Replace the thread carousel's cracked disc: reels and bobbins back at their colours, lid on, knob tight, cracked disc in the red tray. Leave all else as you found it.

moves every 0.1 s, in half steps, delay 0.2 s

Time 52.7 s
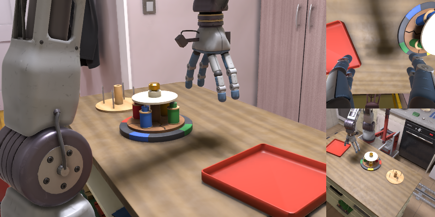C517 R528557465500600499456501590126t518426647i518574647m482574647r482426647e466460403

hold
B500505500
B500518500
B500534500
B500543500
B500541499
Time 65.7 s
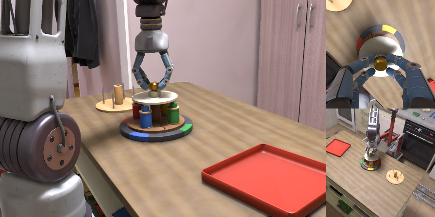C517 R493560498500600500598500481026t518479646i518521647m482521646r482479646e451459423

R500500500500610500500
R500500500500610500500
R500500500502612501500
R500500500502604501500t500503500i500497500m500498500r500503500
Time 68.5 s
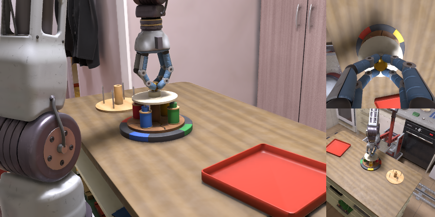C517 R493561498500600500586500552003t520492644i518510645m482509645r482490645e451459423

R499496502501390498500i501469482m501471482r501530482
R499496502500388500500
R497496501500388500500
R497496501500388500500i501470482m501471482r501529482
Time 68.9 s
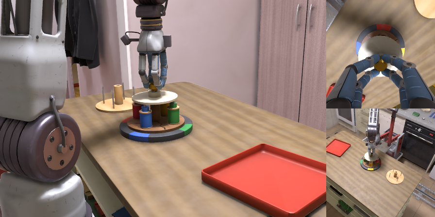C517 R493561498500600500520500598003t520491644i518510645m482509645r482490645e451459423

R497496501500390500500
R498496499500390500500t498518490i501471482m501472483r501529483
R498496499500388500500i501471482m501472482r501529482
R498496499500388500500i501471482m501472482r501529482
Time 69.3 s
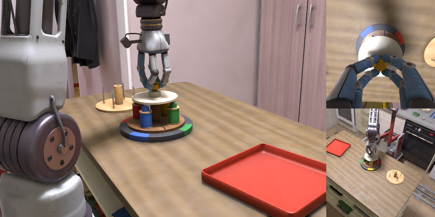C517 R493561498500600500441500580003t520491644i518510645m482509645r482490645e451459423

R500496500500388500500i501471482m501472482r501529482
R500496500501390498500i501470482m501472482r501529482
R500496500501390498500i501470482m501471482r501529482
R500496500500388500500i501470482m501471482r501529482
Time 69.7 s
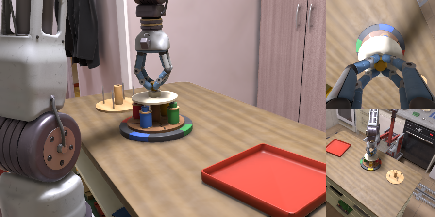C517 R493561498500600500402500520003t520491644i518510645m482509645r482490645e451459423

R500496500500396500500i502470482m502472482r502529482
R500496500501412498500i502470482m502472482r502529482
R500496500501436498500t499510495i501482492m501483492r501517492
R500496500500468500500t500501500i500498500m500498500r500502500
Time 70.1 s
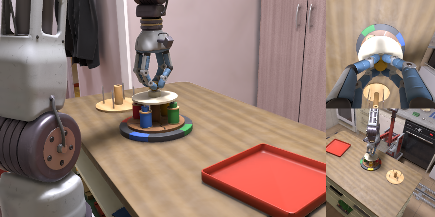C517 R493560498500600500423500436003t520491644i518510645m482509645r482490645e451459423

Rt500499500i500501500m500501500r500499500
hold
Rt500500499i500500499m500500499r500500499
Rt500500499i500500499m500500499r500500499
Rt500496499i500503499m500503499r500496499
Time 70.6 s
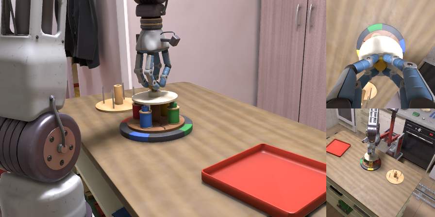C517 R493560498500600500438500421009t520489645i518513646m482512645r482488645e451459423

Rt499492500i500507500m500508500r500493500
Rt498490502i500508501m500510501r500491501
Rt499494502i500505501r500494501
Rt499498501i500502501m500503501r500498501
R500502500500512500500i500500501m500500501r500500501
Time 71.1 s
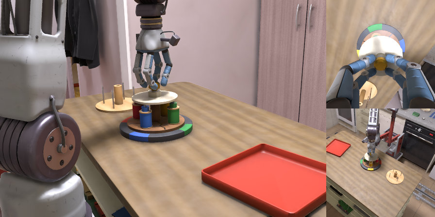C517 R493560498500600500438500422024t519480646i518520646m482520646r482480645e451459423

R500502500500540500500
R500500500500568500500
R500500500500592500500
R500500500500604500500
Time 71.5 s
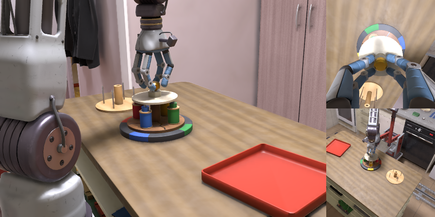C517 R493560498500600500423500436026t518479646i518521647m482521647r482479647e451459423

R500500500499610502500
R500500500501612503500
R500500500502612501500
R500500500500610500500
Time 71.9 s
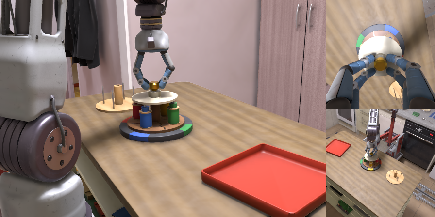C517 R493560498500600500400500508026t518479646i518521647m482521647r482479647e451459423

R500500500499610502500
R500500500499612502500
R500500500500612500500
R500500500500610500500
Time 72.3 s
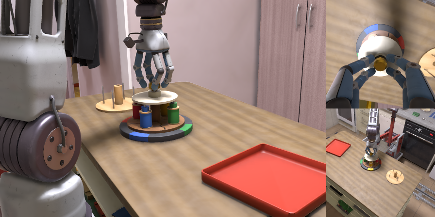C517 R493560498500600500439500579026t518479646i518521647m482521647r482479647e451459423

R500500500502610501500
R500500500502612501500
R500500500499612502500
R500500500499610502500
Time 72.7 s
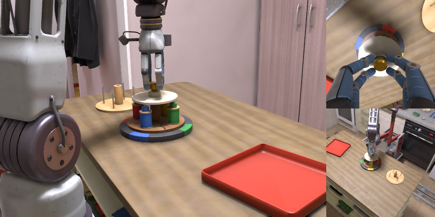C517 R493560498500600500518500598026t518479646i518521647m482521647r482479647e450459423

R500500500500610500500
R500498500500612500500
R500500500502612501500
R500500500502610501500
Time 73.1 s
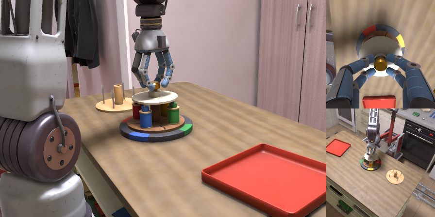C517 R493560498500600500585500553026t518479646i518521647m482521647r482479647e451459423

R500500500500610500500
R500500500499612502500
R500500500501612503500
R500500500500612500500
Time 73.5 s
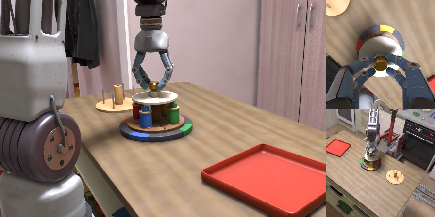C517 R493560498500600500596500473026t518479646i518521647m482521647r482479647e450459423

R500500500500610500500
R500500500500610500500
R500500500500612500500
R500500500500606500500t500502500i500496500m500497500r500503500
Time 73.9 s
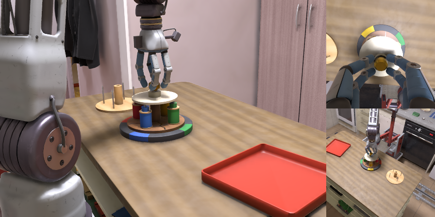C517 R493560498500600500544500410026t518479646i518521647m482521647r482479647e450459423

R500500500501590503500t500505500i500494500m500495500r500505500
R500500500501566503500t500508501i500494500m500495500r500505500
R500500500500534500500t500504501i500494500m500495500r500505500
Rt500505500i500495500m500495500r500505500
